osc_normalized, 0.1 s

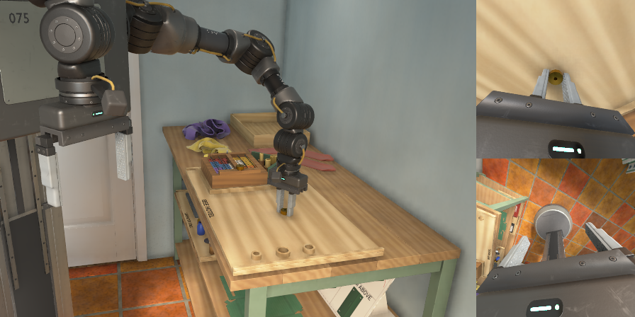R 367 -122 347, 0 0 -100, 0 -100 0, 110. L 338 569 29, 0 0 -100, -99 14 0, 27. Base. Camera 858 -491 593, -52 79 -33, 83 56 3

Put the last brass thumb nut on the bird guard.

[0.000, 0.000, 0.000, 0.000, 0.000, 0.000, -1.00, 0.001, 0.002, -0.005, 0.000, 0.000, 0.000, 1.00, 0.000, 0.000, 0.000]
